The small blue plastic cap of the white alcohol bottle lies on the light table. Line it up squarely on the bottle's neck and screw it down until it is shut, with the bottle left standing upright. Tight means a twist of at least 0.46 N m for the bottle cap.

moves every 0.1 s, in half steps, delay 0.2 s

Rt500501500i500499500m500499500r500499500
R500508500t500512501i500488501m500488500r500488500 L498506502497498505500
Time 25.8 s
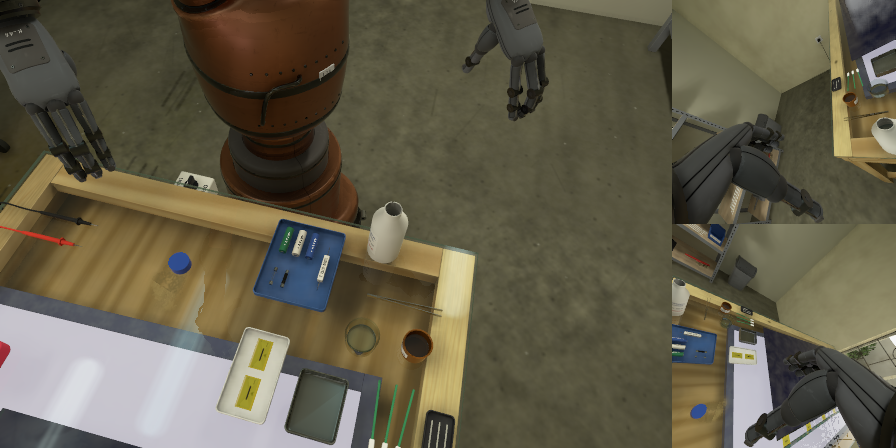C559 R438588329500600500551500414081t513490603i518589604m503590605r489590602e409513419 L554600362500600500450500587081t513510603i518411604m503411605r489410602e517520449

R500522502500498500500t500511501i500486501 L497518505490496510500
R500538502500496500500t500513501i500487501m500488500r500489500 L497532507483496518500
R503550503500494500500t500505500i500496500m500495500 L495542507478494523500
R503554503500494500500t500505500i500497500m500495500r500495500 L494546510475492526500
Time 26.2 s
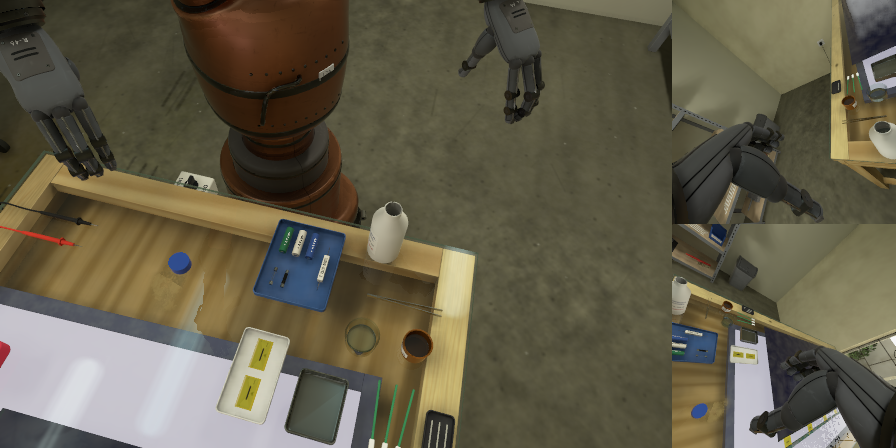C559 R438594329500600500553500415061t513502605i518574606m503577605r490577602e409514417 L553605363491599491447503585081t513510603i518411604m503411605r489410602e521520450

R503556503500494500500t500506500i500498500m500499500 L491548508475492526500
R500558502500494500500t501520498i500489499m500494499 L491548508475494526500
R502556502500494500500t500508500i500496500m500497500 L493548508475494526500
R503556503500494500500t500496500i500502500m500499500 L493548508475492528500
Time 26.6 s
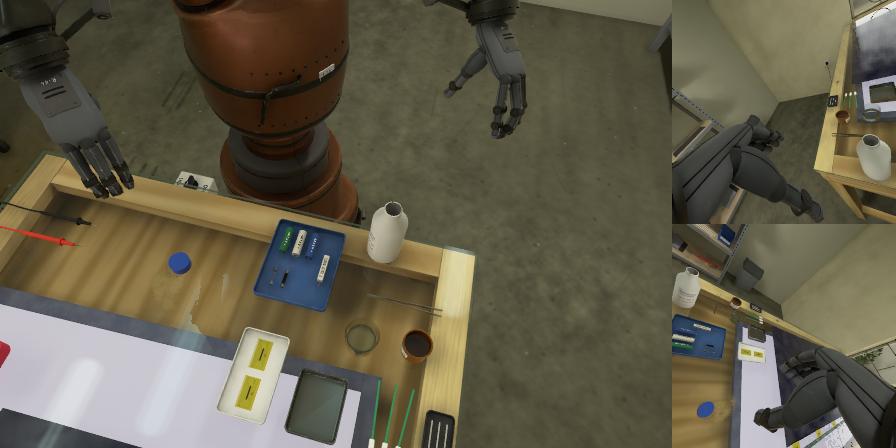C559 R438607330500600500557500418043t513514604i518568605m503572605r490574602e408517412 L551615364473592473442507581081t513510603i518411604m503411605r489410602e536523454

R503556503500494500500 L491548506475492528500
R500556502500494500500 L489548504475492528500
R500556502500494500500 L488548503475492526500
R501556504500494500500 L488550503473492526500
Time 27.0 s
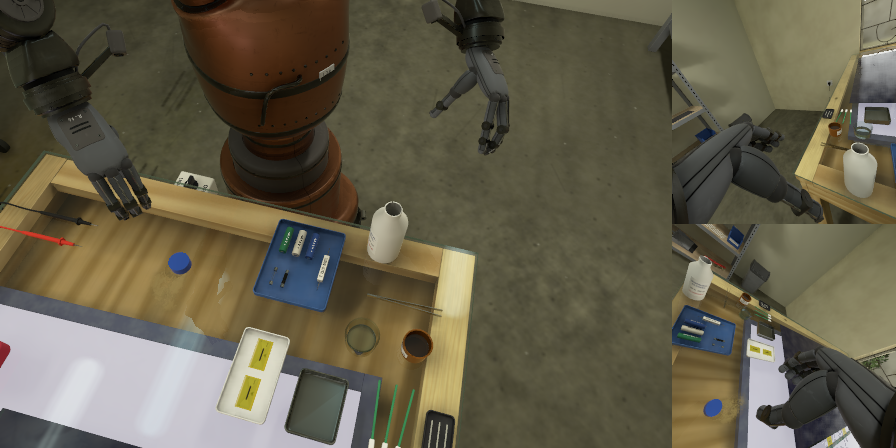C559 R439619330500600500560500420053t513507605i518572606m503572605r490573602e406522405 L548625364458579455435509576081t513510603i518411604m503411605r489410602e555535457

R503556503500494500500 L486550501473494528500
R502556502500494500500 L486548501475494528500
R502556502500494500500 L485548499475492526500
R500556502500494500500 L485548495475492526500
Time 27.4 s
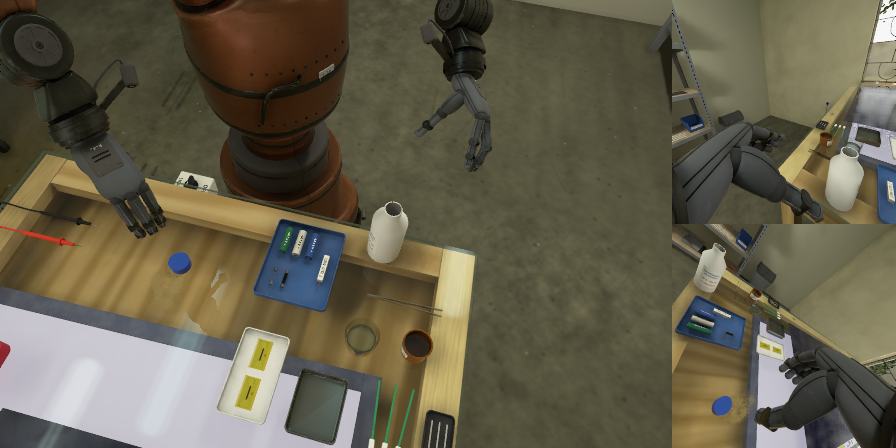C559 R439631331500600501564501423054t513506605i518572606m503573605r490573602e401530399 L545635364447559439430509570081t513510603i518411604m503411605r489410602e569553459

R500556502498494500500 L482548494475492528500
R500556502498494500500 L482548492475492528500
R500558502500494500500 L481546488475492526500
R500558502500494500500 L478544484475494526500
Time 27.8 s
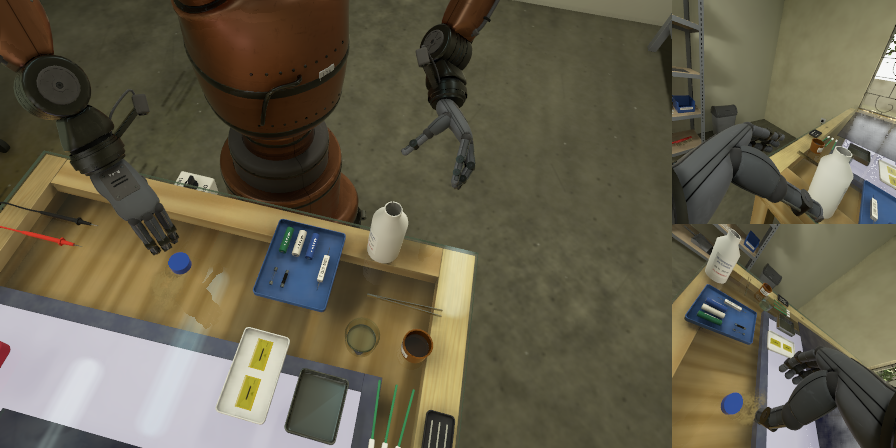C559 R439643331500600500567500426054t513506605i518572606m503573605r490573602e396539393 L541644362441535427424506564081t513510603i518411604m503411605r489410602e577576460

R500556502500494498500 L477542480475494526500
R502550502500494498500 L479536480477492525500
R500544502500496500500 L479526480480494523500
R500536500 L484520483485496516500
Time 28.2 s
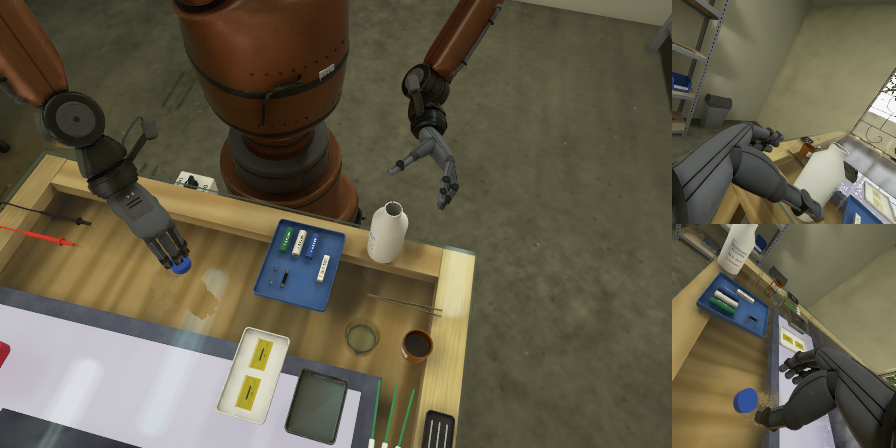C559 R440654331500600500570500429054t513506605i518572606m503573605r490573602e391550389 L537651358441513421420503560081t513510603i518411604m503411605r489410602e575600460

R500526500500498500500 L487514486488496511500
R500516502 L492506491491496508500
R500506502500498500500 L497502497
L500500500500500500500
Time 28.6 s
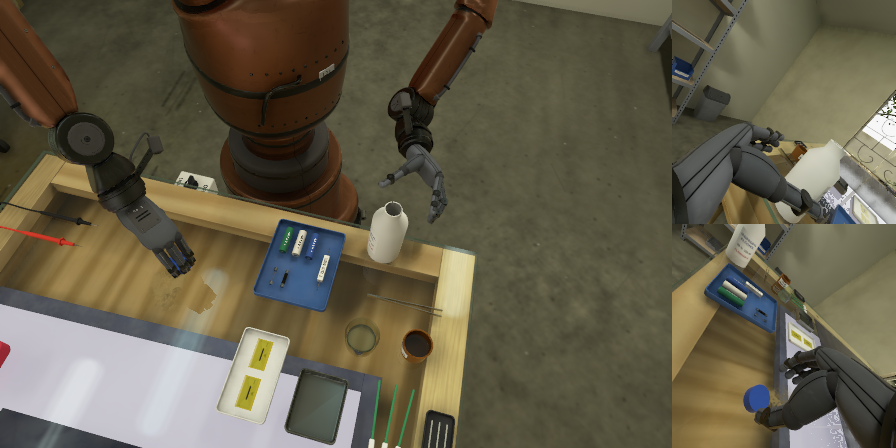C559 R440660331500600500571500430054t513506605i518572606m503573605r490573602e390556387 L535654355442500418418500558081t513510603i518411604m503411605r489410602e572610458

hold
hold
R498502500 L494500491
R496510501 L484500475
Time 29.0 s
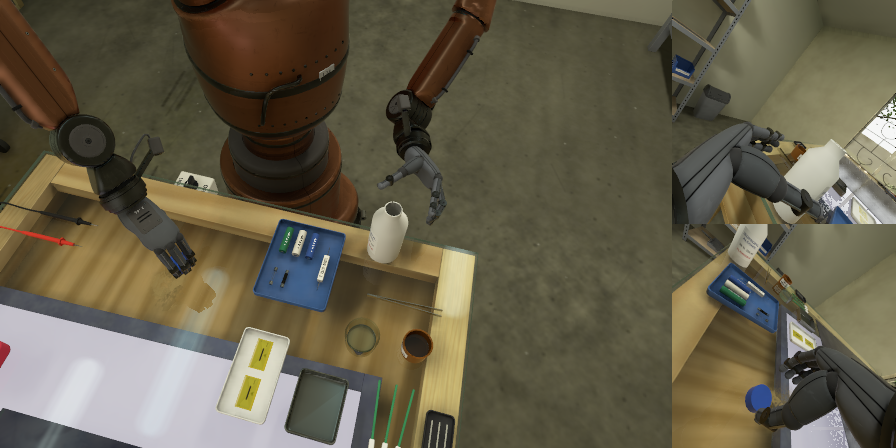C559 R440660331500600500572500430054t513506605i518572606m503573605r490573602e390556387 L535654355442500418418500558081t513510603i518411604m503411605r489410602e572610458

R496520499 L475500458
R496526499 L466500446
R498528500 L464500446500498500500
R498524500 L468502454
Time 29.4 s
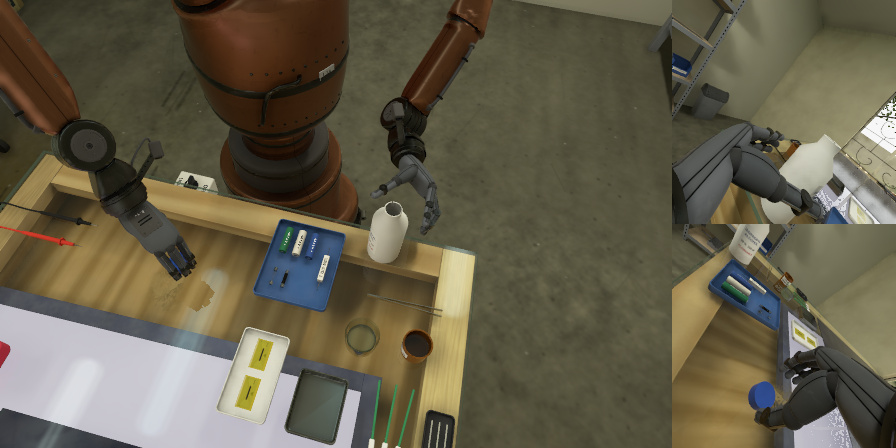C559 R439665331500600500572500430054t513506605i518572606m503573605r490573602e389559386 L529654345442500418418500558081t513510603i518411604m503411605r489410602e567612451

R500518500 L476500462
R500514500 L482498473
L488498484
R500502502
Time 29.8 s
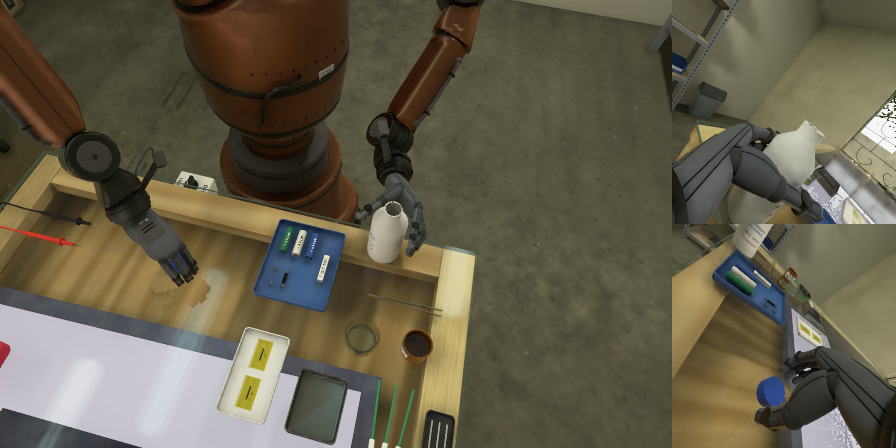C559 R439669331500600500572500430054t513506605i518572606m503573605r490573602e388564385 L524654338443500418418500557081t513510603i518411604m503411605r489410602e560614444

L500500500
L500500502
Rt500501500m500499500r500499500 Lt500499500i500501500m500501500r500501500
R500500500t500512500i500489500m500488500r500488500 Lt500496501i500505501m500505500r500505500
R500502500 L500500500i500507501
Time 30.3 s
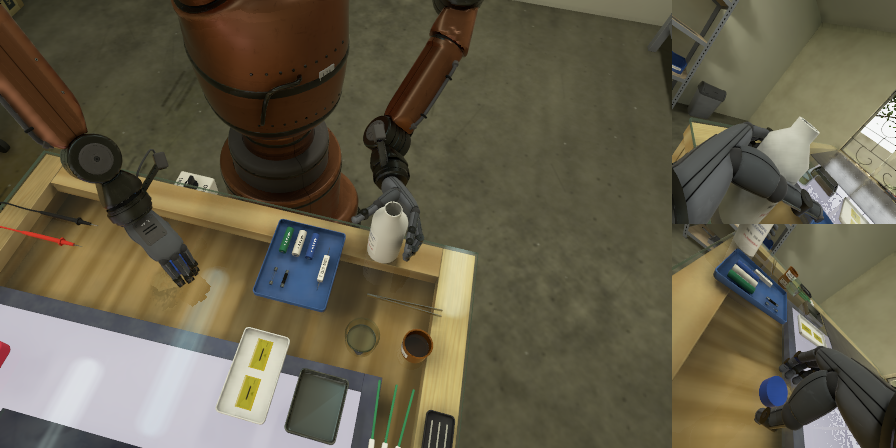C559 R439669331500600500572500430053t513506605i518572606m503572605r490573602e388564385 L523654337443500418418500557081t513510603i518411604m503411605r489410602e560614444

Rt500511500i500489500m500488500r500488500 Lt500492501i500507501m500505500r500505500
R498502500t500504499i500497499m500498499 L500502500i500505500m500505500r500505500
Rt501520495i500489497m500494498r500495500 Lt500494500i500505500m500505500r500505500
Rt503535486i499481494m500490496 Lt500496500i500504500m500505500r500505500
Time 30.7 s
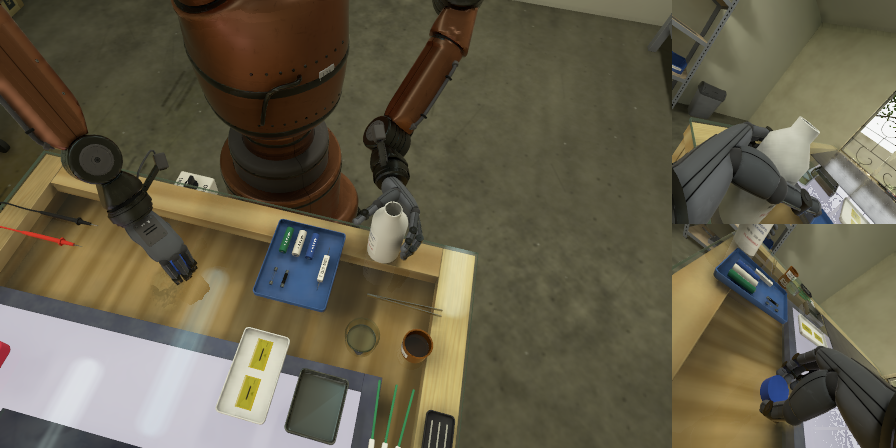C559 R439669331500600500572500430032t513517605i518561606m503561605r490561602e388564385 L523654337443500418418500557074t513504605i518419606m503416605r490416602e559614444

Rt505540480i499476492m500486496 Lt500496500i500505500m500505500r500505500
Rt504531487i499480494m501488497 Lt500495500i500505500m500505500r500505500
Rt503525491i499482495r500497500 Li500504500m500505500r500505500
Rt502521493i500483496m501488497 Lt500496500i500505500m500505500r500505500
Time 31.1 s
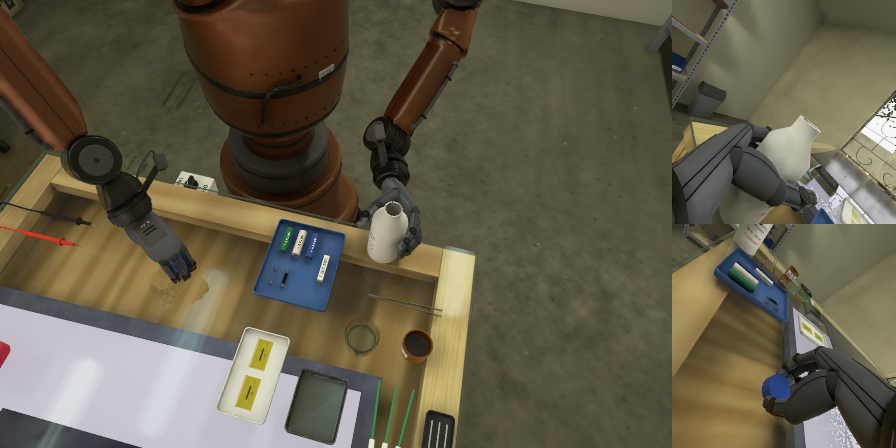C559 R439670331500600500572500430026t513522604i518561605m502562605r490557602e388565385 L523655337443500418418500557061t513498605i518426605m504423605r490423602e559614444

R502484502t501517495i500487497m501492498r500498500 Lt500496500i500504500m500505500r500505500
R506460501500498500500t499513496i500490498m501493498 Lt500496500i500505500m500505500r500505500
R519434504500494500500t499510498i499492499m501495499 Lt500496500i500505500m500505500r500505500
R536418505500492500500t499507499i499494499m500496499 Lt500496500i500505500m500505500r500505500
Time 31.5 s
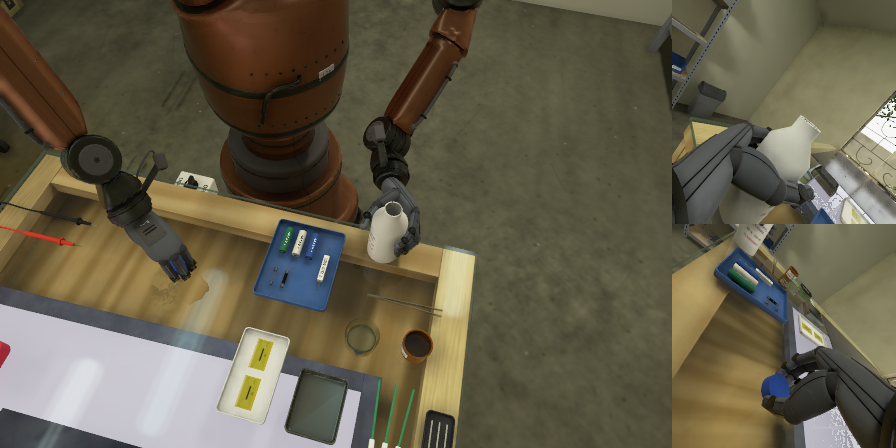C559 R439667331500600500572500430027t514521604i518560605m503561605r490555602e389561385 L523655337443500418418500557052t513494605i518430605m504428605r490428602e559614444

R553416507500490500500t500507499m500495499 Lt500496500i501500500m500505500r500505500
R565422508500490500500t501509498 Lt500501500i500499500m500505500r500505500
R578432510500492500500 Lm500505500r500505500
R585440512500492500500t501510498 Lm500505500r500499500
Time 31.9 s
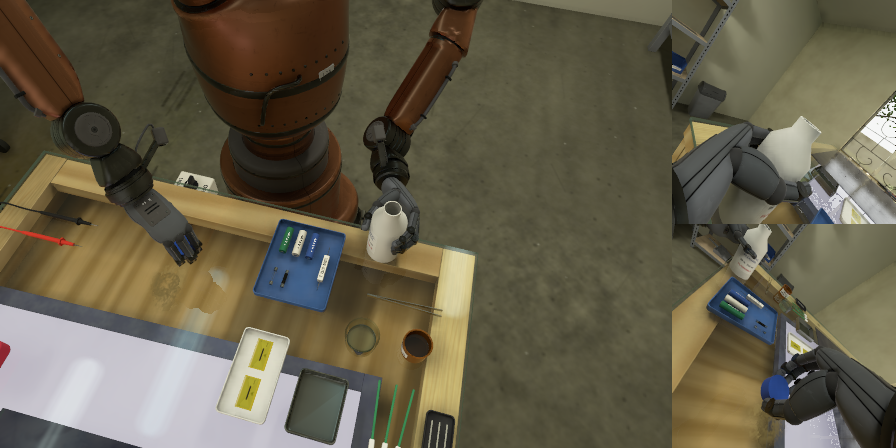C559 R450649333500600500577500436029t512518605i518560605m503560605r490555602e398546387 L523655337443500418418500557044t513490605i518432605m504435605r490434602e559614444

R588446512500490500500t500512498 Lm500505500r500499500
R590454511500490500500t500513497i499493498m501495498 Lm500505500
R595460512500490500500 L500500500t500489499i500506499m500502499r500501500
R597464512500492500500t501513497 L500502500t502471494i500515497m500506497r500504499
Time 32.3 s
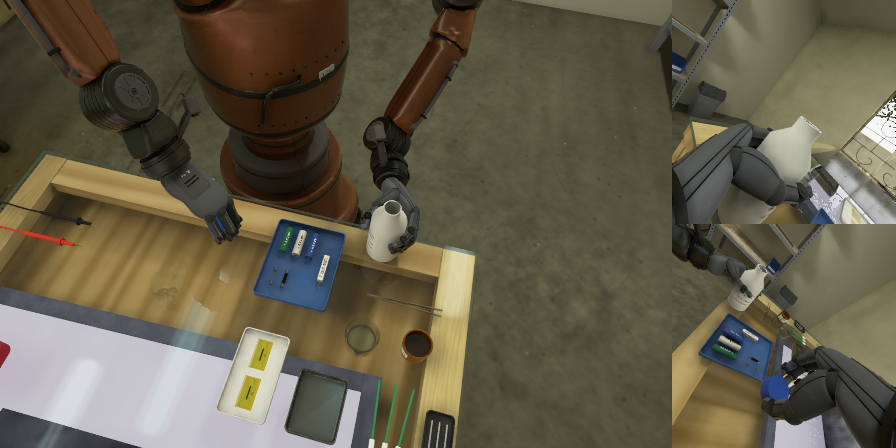C559 R466638335500600500580500440029t513519605i518560605m503560605r490555602e412536388 L523655337443500418418500557045t513493605i518432605m504439606r490434602e559614444

R599470511500492500500i500493499 L500504500t504457485i499524494m500511495r500506499
R599476513500490500500t501515496m500494498 L500506502t504459485i499523494m500515495r500507499
R601480513500490500500t501516496i500492498e586492508 L500508502t503462485i499525493m500518494r500508499
R601484513500492500500t501515496 L500508502r500508499
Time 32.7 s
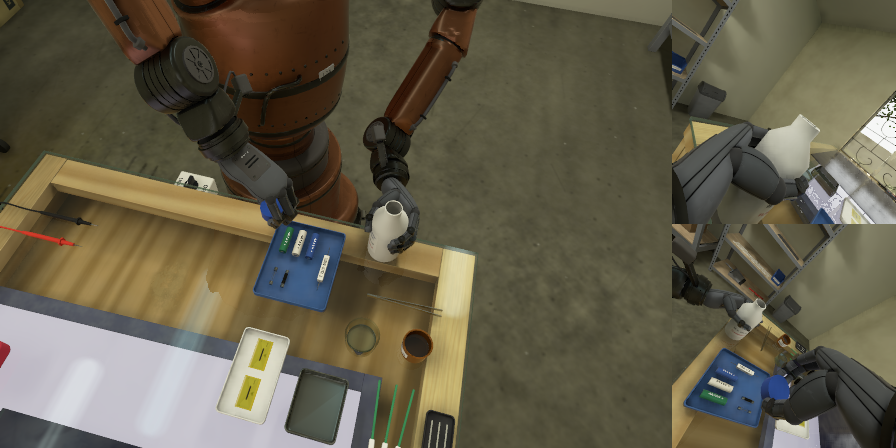C559 R487632337500600500584500446029t513519604i518560605m504560605r490555602e429532389 L523655337443500418418500557030t514481603i517438604m504440604r490437602e559614444

R603492515500492500500 L500508502
R603498513500490500500 Lr501507499
R594504510500492500500
R582510509498494500500
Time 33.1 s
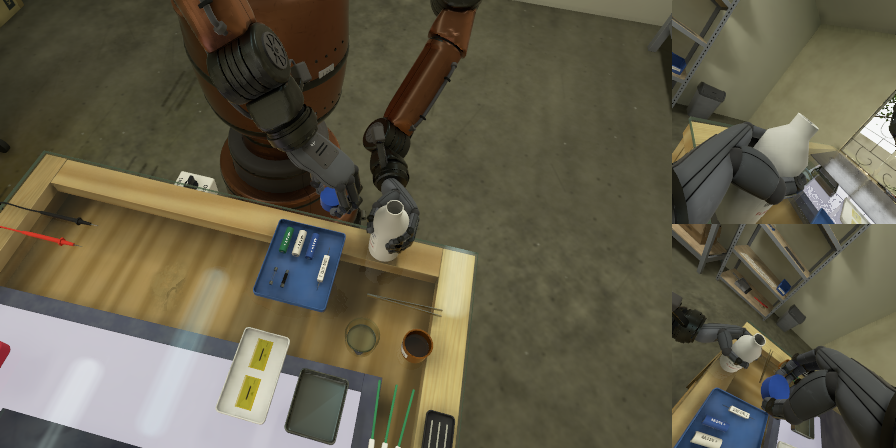C559 R511629340500600500588500453028t513519604i518560605m503560605r490555602e447533391 L523655337443500418418501557027t514481603i517439603m503443605r489439602e559615443

R563514509498494500500t501516496i499491498 Lt502464485r500508498
R544516507
R525512503500498498500
hold
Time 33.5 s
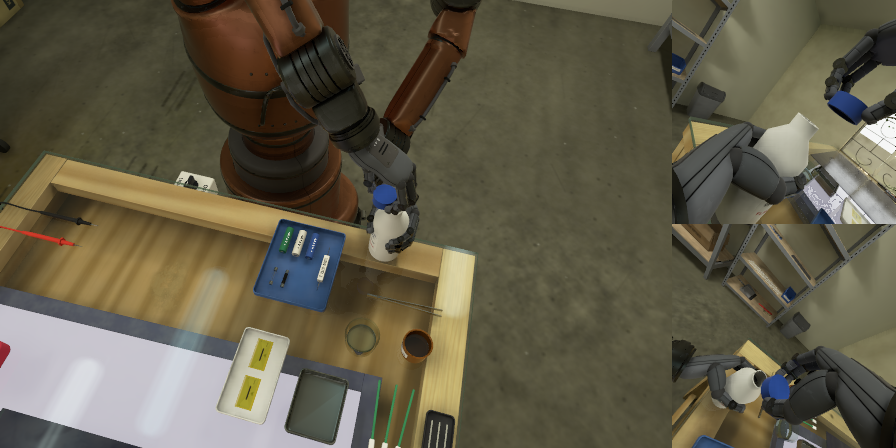C559 R526632342499600500590500456028t513519604i518560605m503560605r490555602e458538392 L523655337443500418418501557027t514481603i517440603m503443605r489440602e559615443

R502500500
hold
Lt501464486
R497506503498498492500
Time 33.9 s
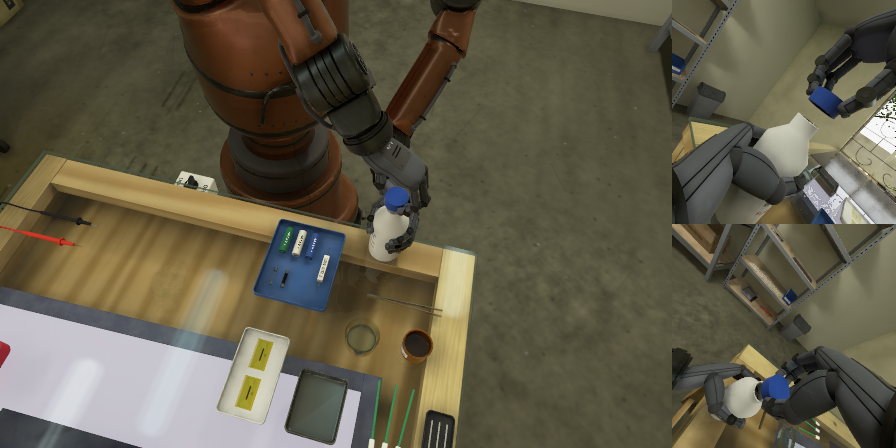C559 R527632342500600500590499456028t513519604i518560605m503560605r490555602e459539391 L523655337443500418418501557027t514481603i517440603m503444605r489440602e559615443

R493514508491498479500
R488518509487500470500
R487518507485500466500t501517495i499490498m501493498
R492510502486500472500t501520495i499489498m501492498
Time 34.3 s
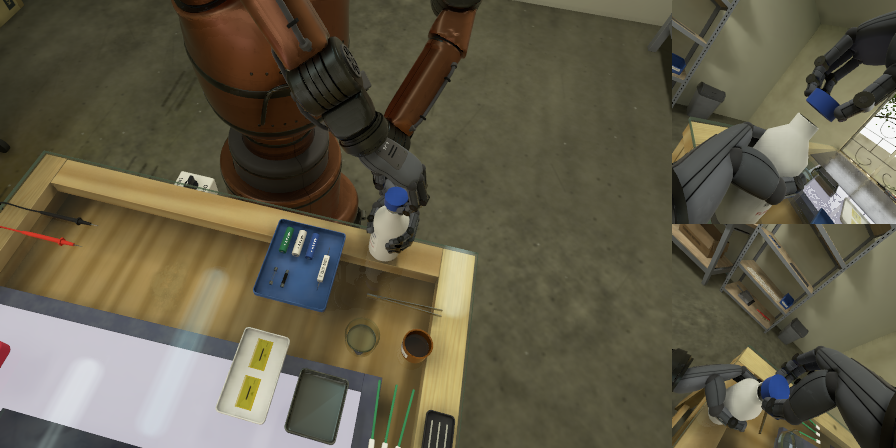C559 R527634343510599496590489457028t513519604i518560605m503560605r490555602e445544383 L523655337443500418418501557027t514481603i517440603m503444605r489440602e559615443

R500504498492500481500t502522493i499487497 Lt500464485i500522494m501515493r501508498
R506504499t501519494i500489497
R508504498500500498500t501514496i500491498m500493498
R509502496t501513497i500492498
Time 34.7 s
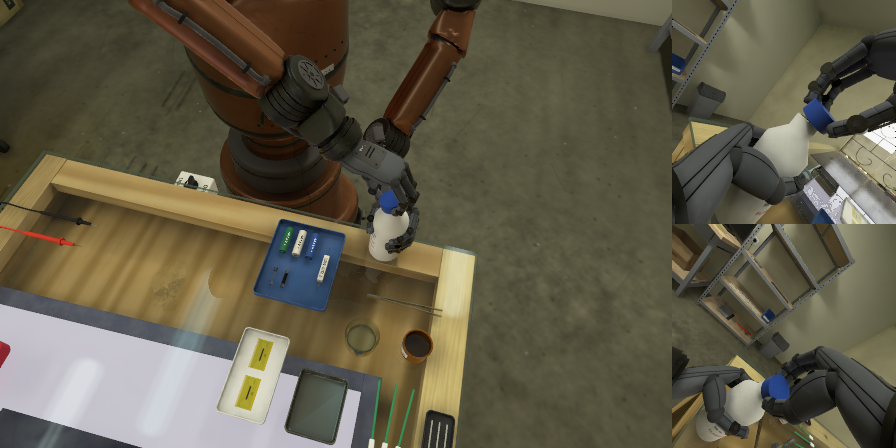C559 R526637343526596487586471459028t513520604i518560605m503560605r490555602e431555376 L523655337443500418418501557027t514481603i517440603m503444605r490440602e559615443

R507500496502500502500t501512497
R507502496504500507500t501513497m501494498
R509504496507500515500t500517496i499492498 Lt499465486
R510508498511500522500t501520494i499491498m501494498
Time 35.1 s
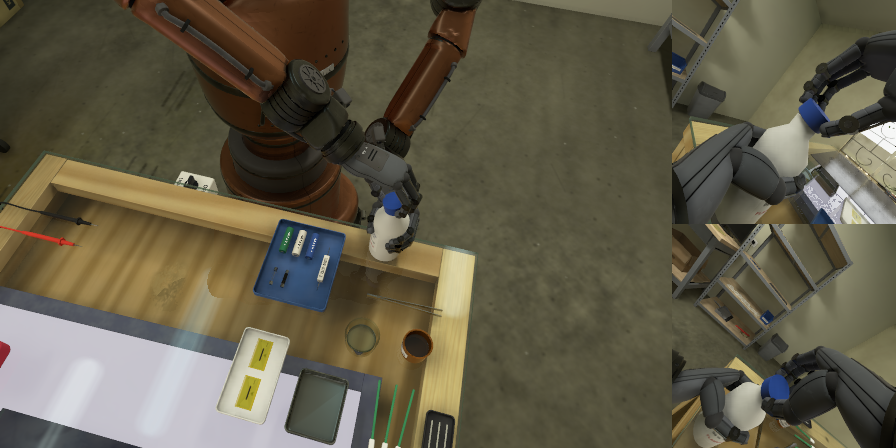C559 R527637343526596488587472459028t513518604i518559605m503559605r490555602e434554376 L523655337443500418418501557027t514481603i518440603m503444605r490440602e559615444

R507506496512500528500t501524493i499489498m500493498
R505506497512500526500i499489497
R503504497509500523500i499488497m500492497
R501504496507502515500t501522493
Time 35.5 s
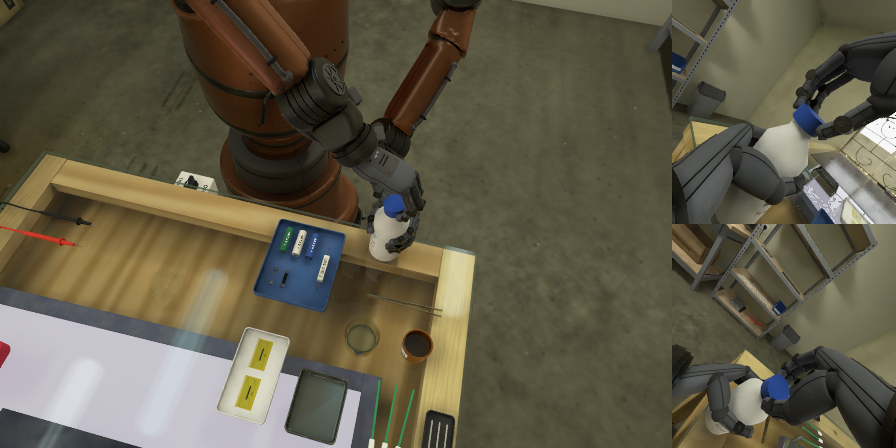C559 R528639343507600497590492458028t513519604i518559605m503560605r490555602e453545384 L523655337443499418418500557027t513481603i518440603m503444605r490440602e559615443

R500502498504502507500t500518495i500490497m501492497
Rt500519495i500489498
Rt500518495
hold
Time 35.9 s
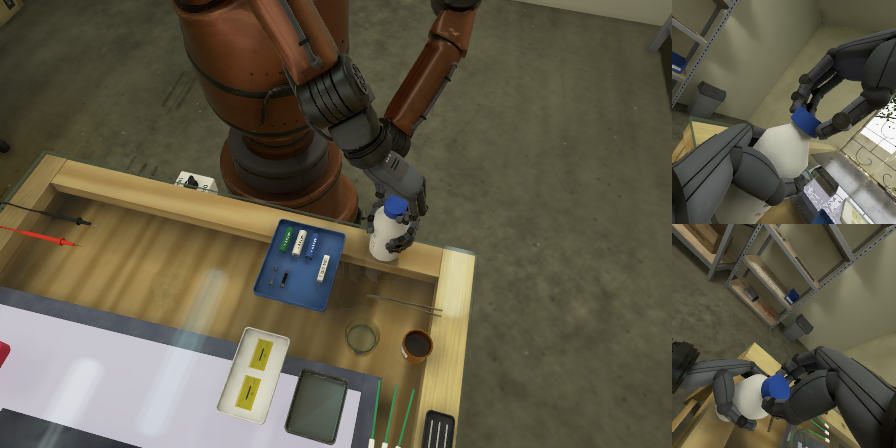C559 R528639343500600500590500457028t513520604i518560605m503560605r490555602e460543389 L523655337443499418418500557028t513482602i518440603m503444605r490440602e559615443

R500502498500516500500t502529489i499483495m500489496
R500504498500544500500t503533487i499481494m500488496
R500504500500566502500t503534486i498479493m501486496r500498500
R500506500500576502500i498480493
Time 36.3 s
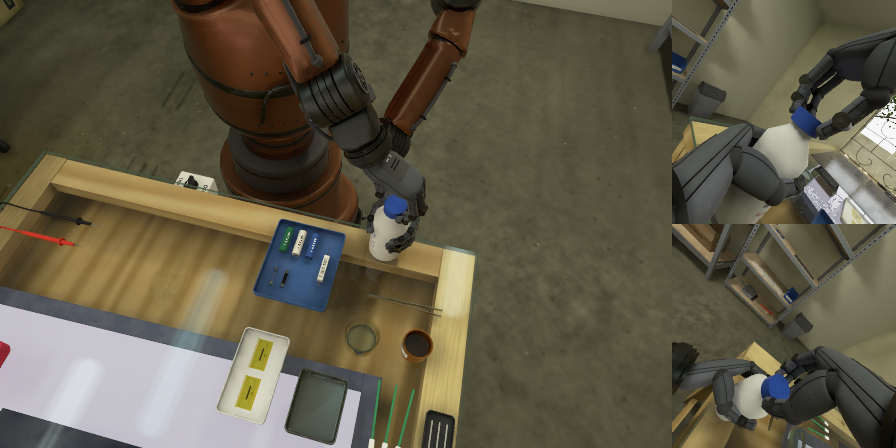C559 R528639343501600501583500445027t513520604i519559605m503560605r490555602e464541392 L523655337443500418418500557028t513482602i518439603m503444605r490440602e559614444

R500506498500582502500t503532487i498481494m501487496
R497506497498584502500t503529489i499483495m500488496e651552650
R499504496498582502500t502525492i499485496m500489497
R499502494498584502500t502523493i499487497m501490497
